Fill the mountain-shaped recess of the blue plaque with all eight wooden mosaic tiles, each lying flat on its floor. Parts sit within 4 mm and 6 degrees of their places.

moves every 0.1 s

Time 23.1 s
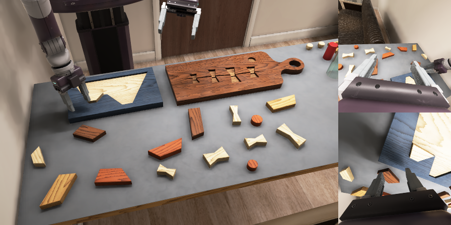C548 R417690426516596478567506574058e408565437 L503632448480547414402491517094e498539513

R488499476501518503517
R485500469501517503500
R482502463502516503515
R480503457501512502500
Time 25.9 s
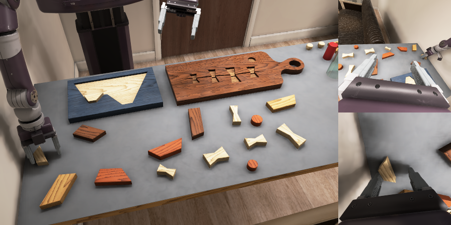C548 R396704383503597478587508548073e391586427 L503632448480547414402491517094e498539513

R502499503502500497477
R503497503502500495500
R503497502502500495500
R502498502
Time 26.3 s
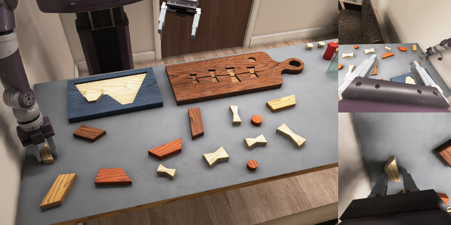C548 R397704384509598481588501548041e389586427 L503632448480547414402491517094e498539513

hold
hold
R500499501500500500460
hold
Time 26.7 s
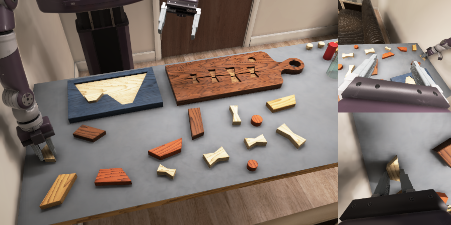C548 R397704384510598482588500548030e389586427 L503632448480547414402491517094e498539513

hold
hold
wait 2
R500482501
R502467503500499500500
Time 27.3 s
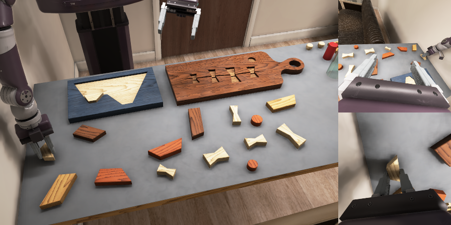C548 R397701384510598481588501548029e389583427 L503632448480547414402491517094e498539513

R512467514501493500500
R522474524501486500500
R528481529500483500500
R530488531501482500500
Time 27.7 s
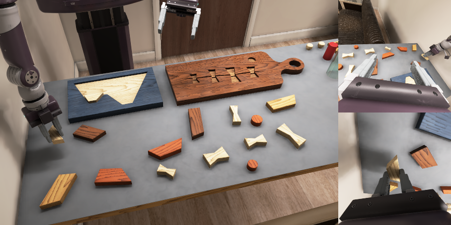C548 R407689393513598483576501565029e394570431 L503632448480547414402491517094e498539513

R530492532501481500500
R530494531501481499500
R529495531501481499500
R529496531500481500500
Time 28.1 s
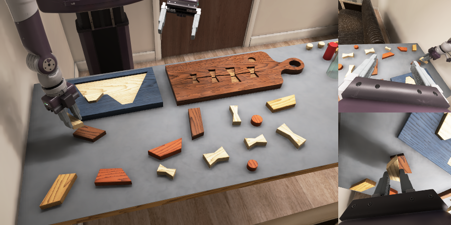C548 R420687406517598488555501584029e402566438 L503632448480547414402491517094e498539513

R529496531500481500500
R530497531501481500500e520496514
R529498531501482500500e521497512
R529499530501482500500e521498512
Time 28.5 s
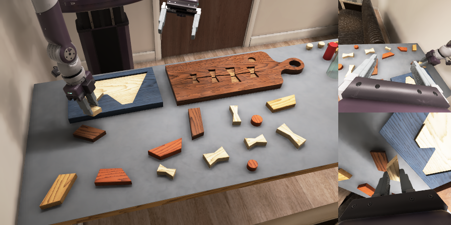C548 R433686420519598493530501595029e411564445 L503632448480547414402491517094e498539513

R529499530500481499500e520499515
R528501531500482499500e519501516 Le499501501
R528501530500482500500
R528503530501482500500
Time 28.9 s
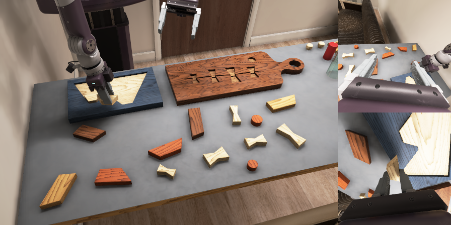C548 R444686431520598498505501600029e420564452 L503632448480547414402491517094e497539513

R527505528501482499500
R526507527500483499500
R520510521500487499500
R514513516500491500500
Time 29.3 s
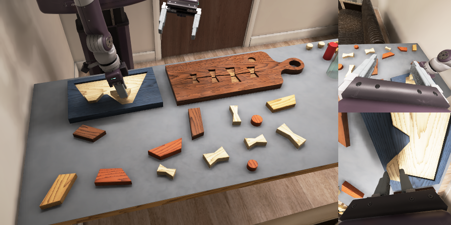C548 R456691444519598504480500598029e428568458 L503632448480547414402491517094e498539513

R507508508500495500500
R501502502
R499500500
hold
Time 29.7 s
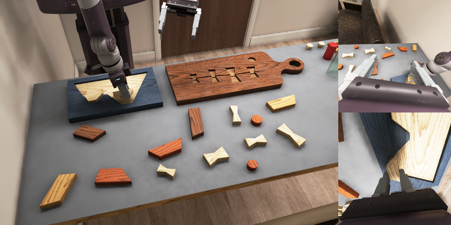C548 R457693445519598504477501597029e430570459 L503632448480547414402491517094e498539513

hold
R499499501
hold
R501500502501501499500
R502501502501501498500
R501504502
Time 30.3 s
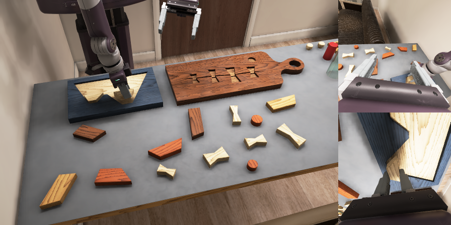C548 R458693445521598505477500597029e430571459 L503632448480547414402491517094e498539513

R500507501
R499510501
R500510500
R499508499
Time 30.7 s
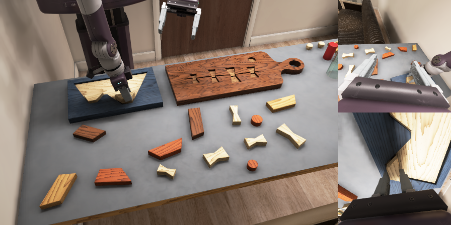C548 R459697445521598505477500597029e430576459 L503632448480547414402491517094e498539513

R500504497
hold
R499500500500500500510
R499499500499500499507
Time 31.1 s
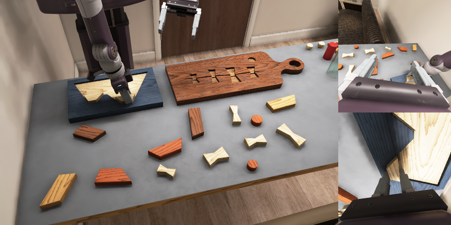C548 R459699444521598505478500597029e430577458 L503632448480547414402491517094e498539513

hold
R499499501500500500500
hold
hold
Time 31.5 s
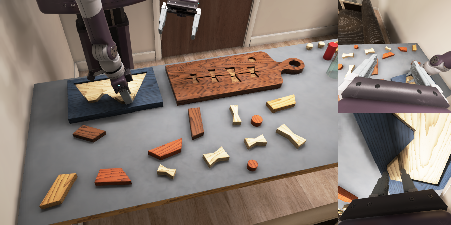C548 R459699444521598504478500597036e430577458 L503632448480547414402491517094e498539513

hold
hold
R496484498500501499500
R491471494500504499503
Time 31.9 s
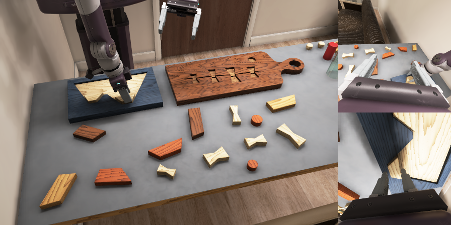C548 R458696444522597504478501598036e429575458 L503632448480547414402491517094e498539513

R479475483501509497500
R467485472501513495514
R461493466501516495500
R460498465500517495514
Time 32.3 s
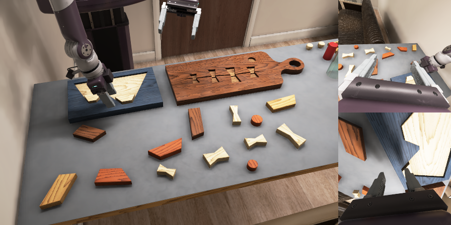C548 R446689432528596501496500600053e416569454 L503632448480547414402491517094e498539513

R460501464500517494500
R461503464499517494504
R463507464498517495500e470512484
R466511465498516495500
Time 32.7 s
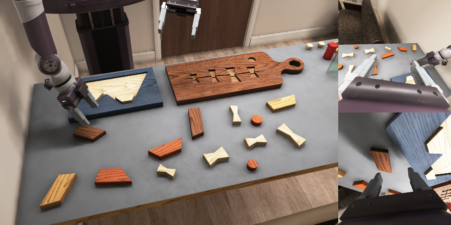C548 R430691416536593492522500598071e401574448 L503632448480547414402491517094e498539513

R482519475499510497500
R497524486499505499500
R503516494
R502505499499501500500
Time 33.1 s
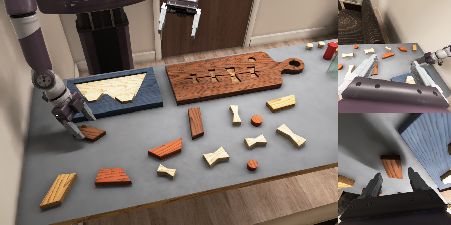C548 R426699408538592488531500595071e397583444 L503632448480547414402491517094e498539513

hold
hold
hold
hold
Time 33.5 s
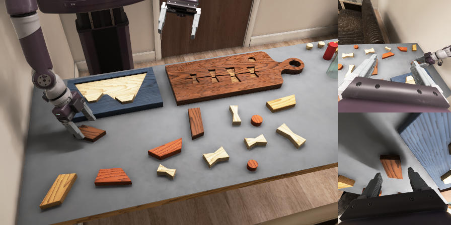C548 R426699408538591487532500595071e397583444 L503632448480547414402491517094e498539513

R503507499500500500492
R506514497500500501489
R505510497
R502503499
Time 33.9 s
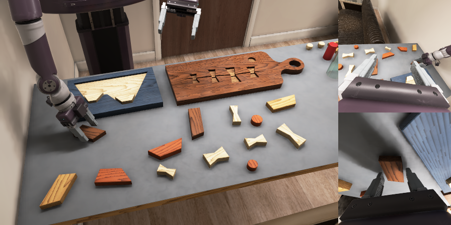C548 R428703407538592488532500595060e399587443 L503632448480547414402491517094e498539513

hold
hold
hold
R500500501500500499460
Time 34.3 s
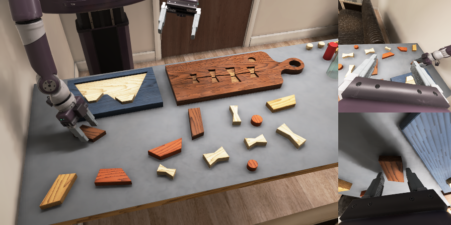C548 R428703407538592487532500595060e399587443 L503632448480547414402491517094e498539513

R500500501500500500460
R499499501500500500460
R499499501500500500490
R500499501499500500490
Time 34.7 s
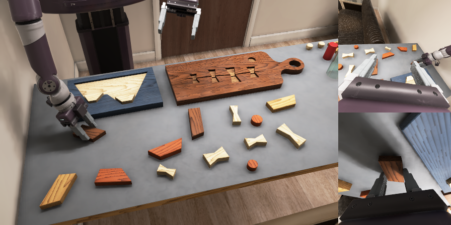C548 R428704407538592487532500595046e399588443 L503632448480547414402491517094e498539513

R500499501499500500490
R500499501500500500500
hold
hold
hold
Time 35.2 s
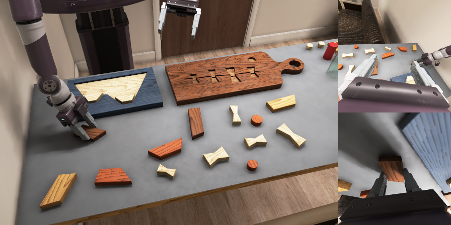C548 R428704407538592487532500595046e399588443 L503632448480547414402491517094e498539513

hold
R499483501
R500468503
R507467516500497500500
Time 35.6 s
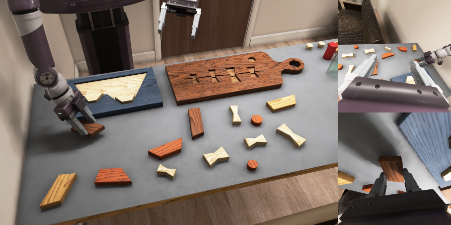C548 R429695408538592487531501595046e399581444 L503632448480547414402491517094e498539513

R515472529500493500500
R520479539501490500500
R523486544501489499500
R524491545501489499500
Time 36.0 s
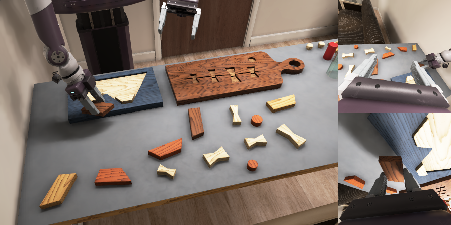C548 R436688422539592491520501598046e403571454 L503632448480547414402491517094e498539513

R523493546501489499500
R523494546501490499500
R523495547501489500500
R523497547501489500500
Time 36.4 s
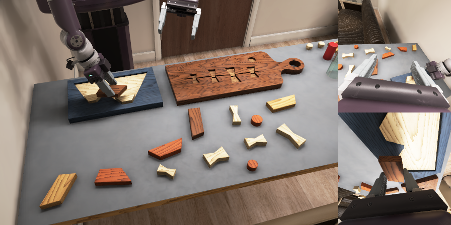C548 R448685445540592499502500600046e409568466 L503632448480547414402491517094e498539513

R523499547501489499500e516497521
R522500546501489499500e517498518
R522502545501489499500e518500519
R521505544501490499500e518504519
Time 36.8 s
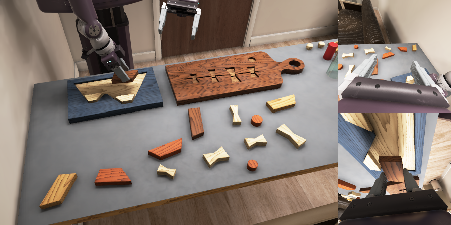C548 R457686462540592505488500599046e416567475 L503632448480547414402491517094e498539513

R518507540501491499500e518506517
R514511531500492499500e516510511
R509512520500495499500
R504509511501497500500
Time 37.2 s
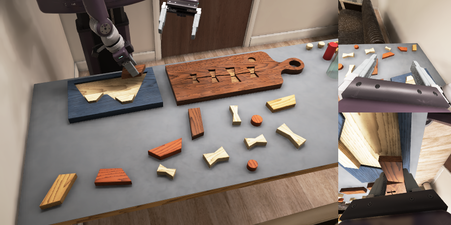C548 R463690475540591509478500597046e423571481 L503632449480547414402491517094e498539513

hold
hold
hold
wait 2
R499501500
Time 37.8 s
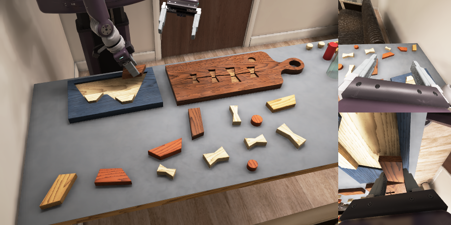C548 R463691476539591510476499597046e424572481 L503632448480547414402491517094e498539513

R499503499499501500500
R499505500
R499506501
R499507501
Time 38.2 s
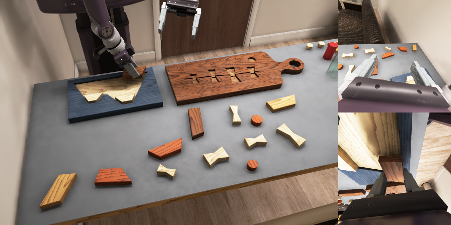C548 R463693476539592509477500597046e424574481 L503632448480547414402491517094e498539513

R499507500
R499508500e505507496
R500507500
R501505502
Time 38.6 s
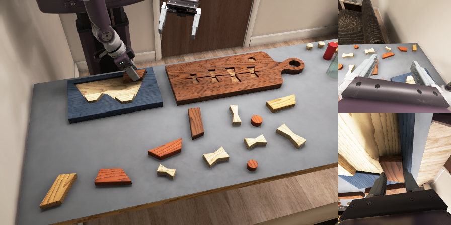C548 R464697476539592509477500597046e425578480 L503632448480547414402491517094e498539513

R502503503
R501501503
R500500501500500499510
R499500500500500499507
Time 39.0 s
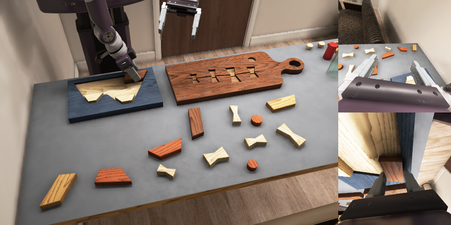C548 R465699477540591509477500597056e426579481 L503632448480547414402491517094e498539513

R499498501
R499491501
R499484501e502484499 Le499500500
R499479500e501479499 Le498500500
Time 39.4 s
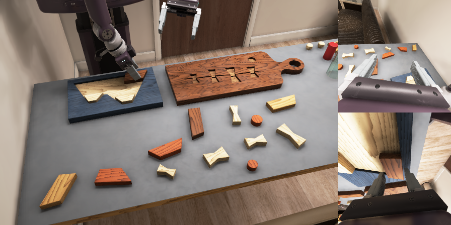C548 R464695477540591509477500597053e426575481 L503632448480547414402491517094e498539513

R499478500
R499485500
hold
hold
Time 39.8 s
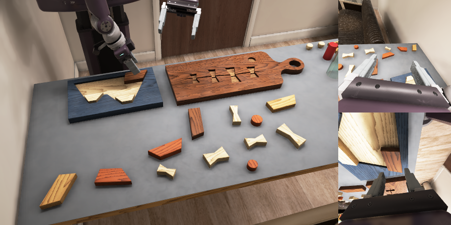C548 R464689477540591509477501597053e425569481 L503632448480547414402491517094e498539513

hold
R499499501
hold
hold
B501504501
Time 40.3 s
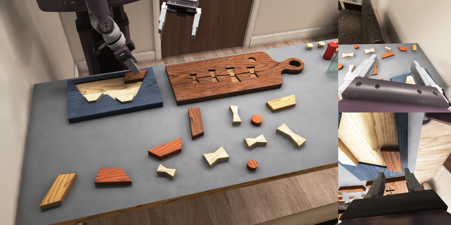C548 R464689477540591509477500597053e425569481 L503632448480547414402491517094e498539513

B504512503
B507520505
B510528508
B513536510
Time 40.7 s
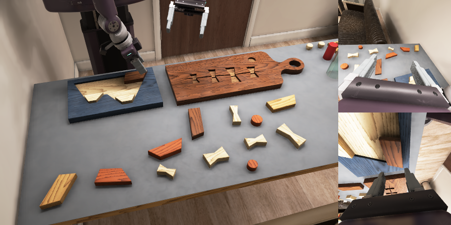C548 R473688477540591510476500597053e434569481 L512632449482547414402491516094e507539514

R503500500 B515543511
B516549513
B518554515
B519558516
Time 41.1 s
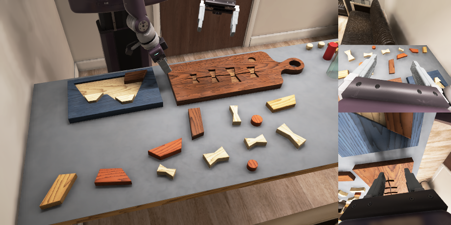C548 R494689478539591511473500596053e459569481 L534632451485547413401491512094e529539516

B521562516
B522564517
B522565518
B521565518
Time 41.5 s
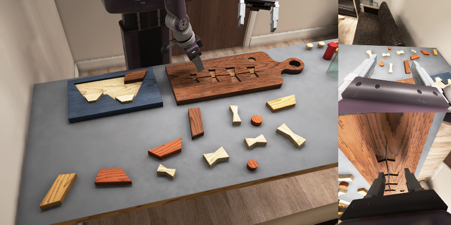C548 R531689481539591513467500594053e491569482 L573632457490547412401491507094e560539521

B521563517
B521562516
B519558515
B518555515
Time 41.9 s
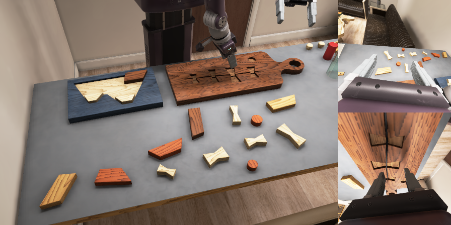C548 R562689486538591515462500593053e522569484 L605632464494547412400491502094e589539527

B517548513
B515543512
B512536510
B509528507
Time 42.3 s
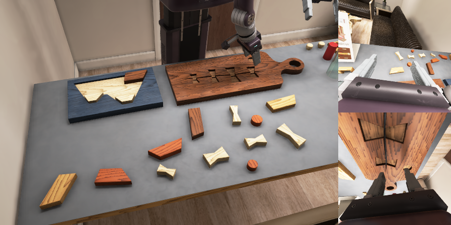C548 R585689490537591517459500591053e544569487 L628632470497547412400490498094e609539533

B507520505
B504512503
hold
hold
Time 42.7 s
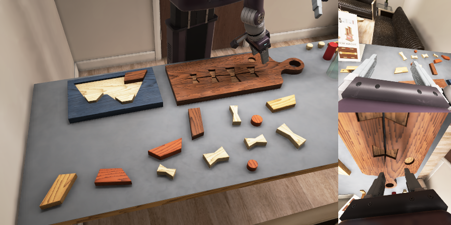C548 R591689492537591517458500591053e551569488 L635632472498547412401490497094e615539534

R489496492500506500500 L494505497503496503500e502500494 B500500500
R481492483500512500500 L493513493506492507500
R477490478500516500500 L493518490508490510500
R474490476500518500500 L491520490509489511500
